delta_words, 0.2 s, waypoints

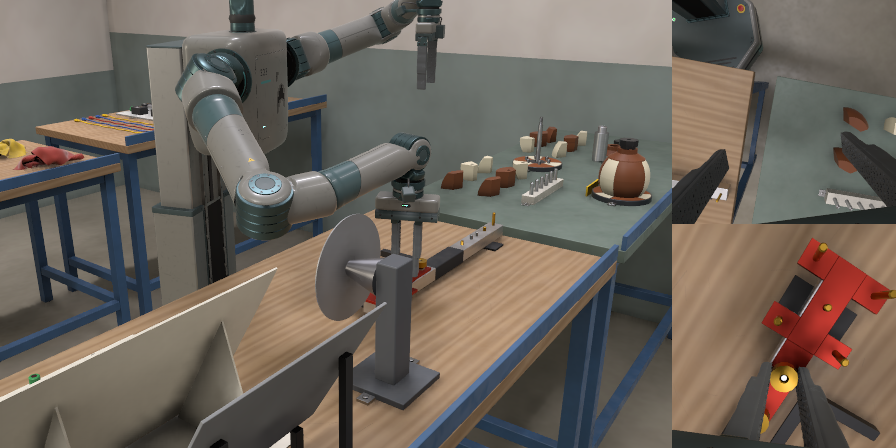R 146 587 1360, 0 100 0, -97 0 24, 29. L 258 279 2002, 0 100 0, 31 0 95, 128. Base. Camera 648, 0 33 94, 100 1 0

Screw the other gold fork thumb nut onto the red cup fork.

R left 1 down 1 cw 14 close 29 L right 0 B500500500
